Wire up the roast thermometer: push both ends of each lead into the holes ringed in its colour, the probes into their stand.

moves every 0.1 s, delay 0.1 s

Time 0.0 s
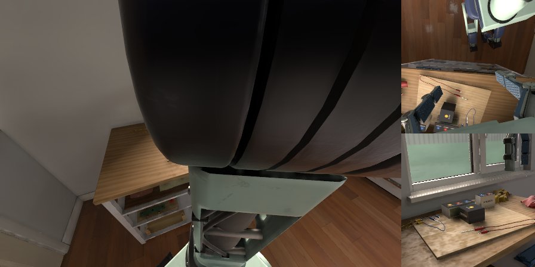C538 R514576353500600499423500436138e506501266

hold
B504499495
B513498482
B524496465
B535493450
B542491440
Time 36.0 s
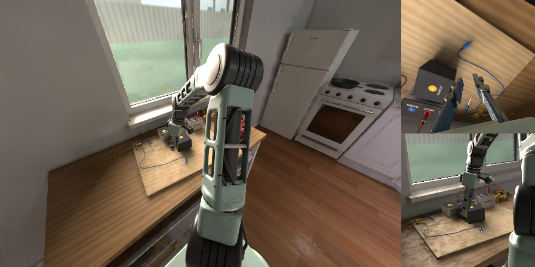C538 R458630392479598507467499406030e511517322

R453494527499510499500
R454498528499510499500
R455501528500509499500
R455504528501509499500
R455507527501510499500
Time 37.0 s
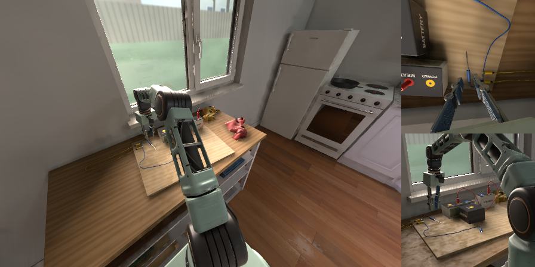C538 R416634419488599510436500423030e476547343

hold
hold
hold
R499510500500503500496
R498521500500506500500
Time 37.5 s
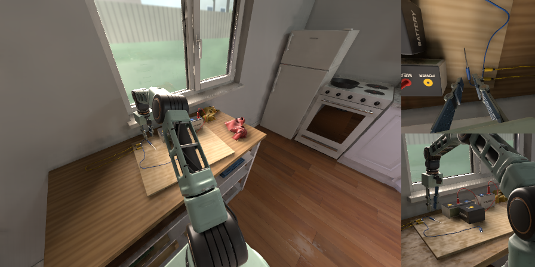C538 R415636419488599511433500426027e475548343

R497526499500508500500
R498524499500507500500
R500520500500504500500
R500516500
R500512500
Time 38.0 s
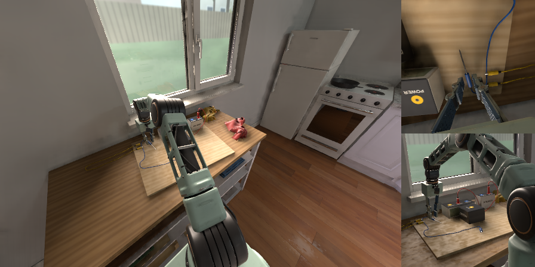C538 R415648419489599511426500433026e472551344

R500508500
R500504500
hold
hold
R500500500500500500474
hold
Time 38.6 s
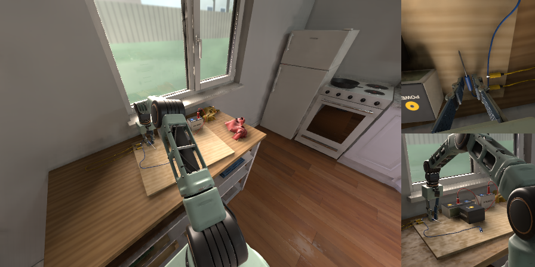C538 R415650419489599512426500432026e472552344

hold
hold
hold
hold
hold
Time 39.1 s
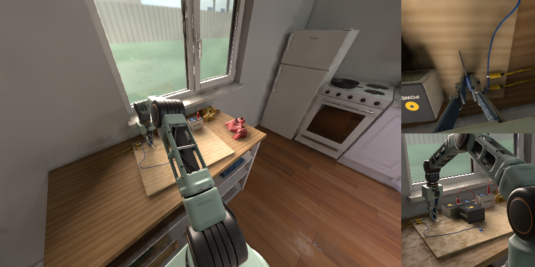C538 R415650419489599512426500432012e472552344

hold
R503494499
R508488495
R517485488e517475493
R525486481e524467489
R530489475500495500500
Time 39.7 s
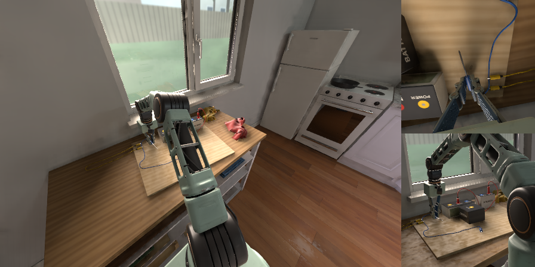C538 R422645414489599512426500433012e479542341

R530493472499489499500
R530496471499486499500
R529498471499484500500
R528499469499483500500
R526501468499483499500
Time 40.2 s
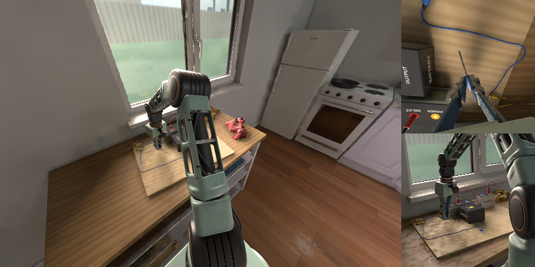C538 R437643398486599509446500416012e493527333

R525503467499483499500
R524504467499484499500
R521507469499485500500
R516510472499487500500
R510512481499493500500
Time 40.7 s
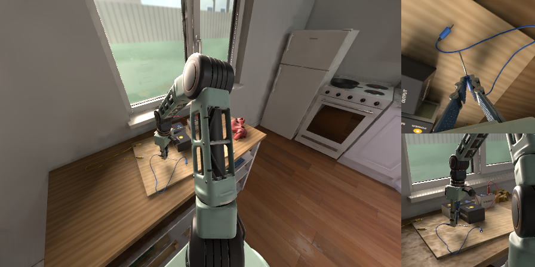C538 R449646381484599505473500404012e503520326

R506512489
R502510496
R501507498
hold
hold
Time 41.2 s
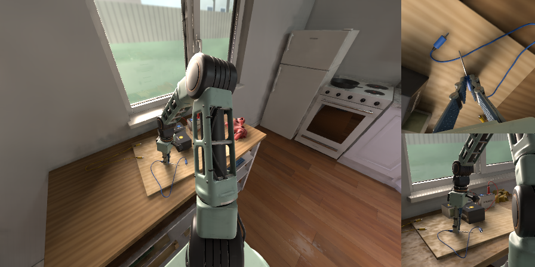C538 R451650377484599504474499403012e504521326

R500500501
hold
hold
R500500500501500500500
hold
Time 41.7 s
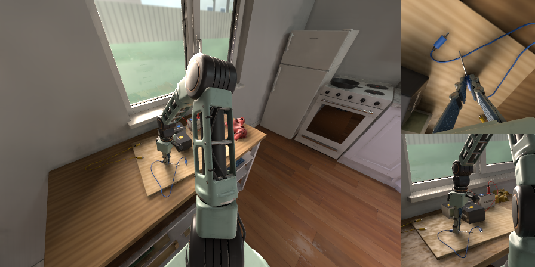C538 R451650378484599504474500403012e504521326

R500501500
R500501500500500500514
hold
hold
hold
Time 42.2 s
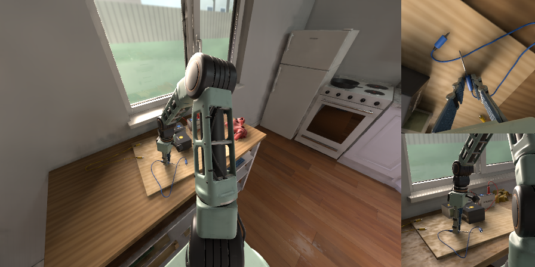C538 R451650378485599505474501403025e503521326

hold
hold
R500491499
R499479499500500499500
R493467501501498495500
R484462502501497490510e483493487
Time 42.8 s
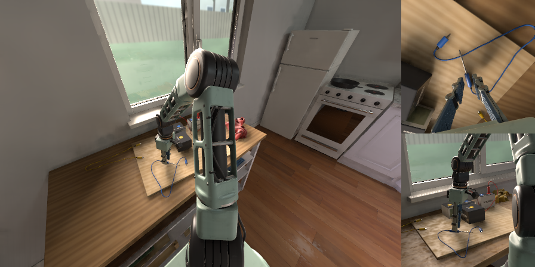C538 R449642378488599505475502403026e502517322

R471465503502497486500
R459470506502496484500
R451480507503496483500
R449489508503496483500
R447496508503496483500
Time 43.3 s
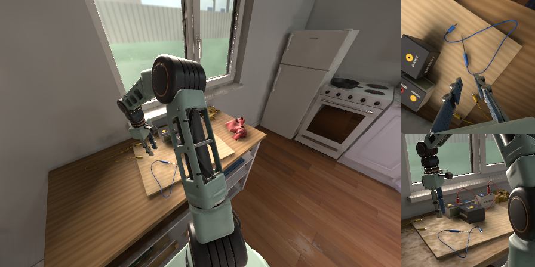C538 R428627381516598509484511402036e480524325

R448503509503496484500
R453509508504495484500
R462514507504495484500
R474517504503496486500
R486517503503497488500
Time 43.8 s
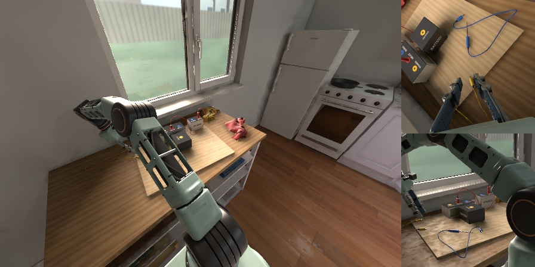C538 R406632385543589515496518402036e449552328

R494510502503498493500
hold
R500500500
hold
hold
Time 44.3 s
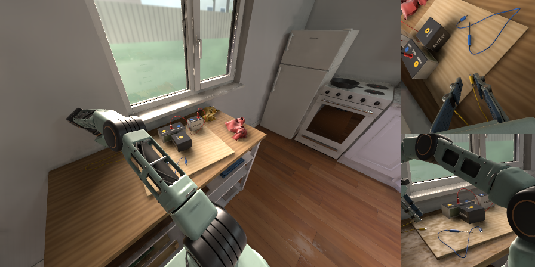C538 R404634386548586518499521402036e444558327

hold
R501510503500500500490
R501519505
R501524505
R501523502500501500500
R501520500
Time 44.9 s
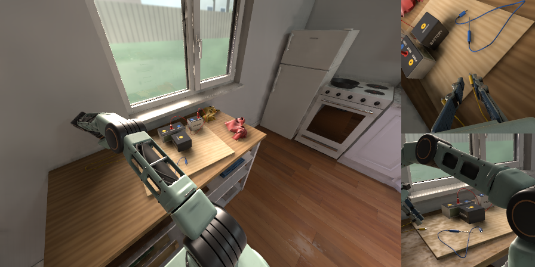C538 R405642387548586518499521402026e443563328

R499516500
R499508500
R500503500
hold
hold
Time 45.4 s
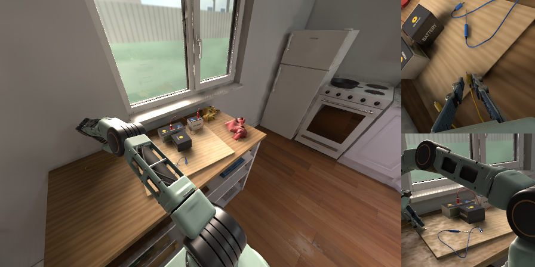C538 R405648387549586518499521402026e442565329

hold
R500501500500499500500
R500504500500498500500
R500505500
R500500500500500500500
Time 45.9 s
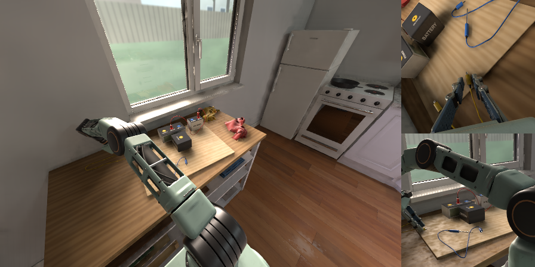C538 R405648387548586519500521402026e442565329

hold
hold
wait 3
R501501500500499499474
R501502500
R500502500
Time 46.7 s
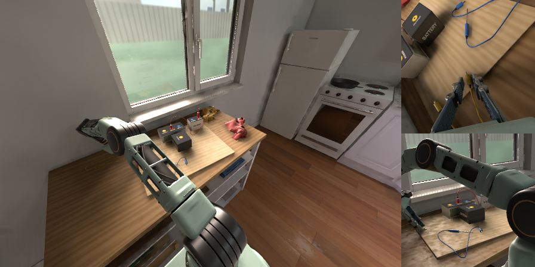C538 R405648387549585519501521402021e442565329

hold
hold
hold
hold
R501490501498499506500
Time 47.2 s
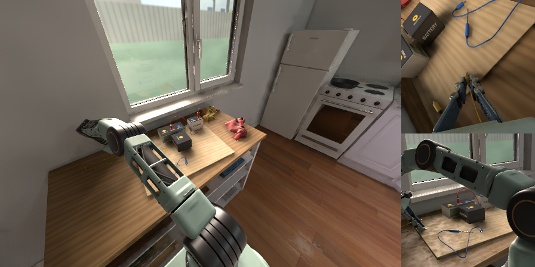C538 R405649387549585519501521402012e442565329

R504479502497497511500
R511471505496496515500
R516472508496496517500
R520474510495496518500
R523477511495496518500
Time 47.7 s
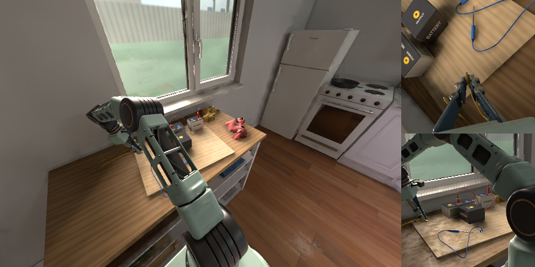C538 R411636390523596516503515401012e463540332

R526479513495496518500
R527482513495496517500
R528484513496496517500
R529485514496496518500
R529487514495495518500
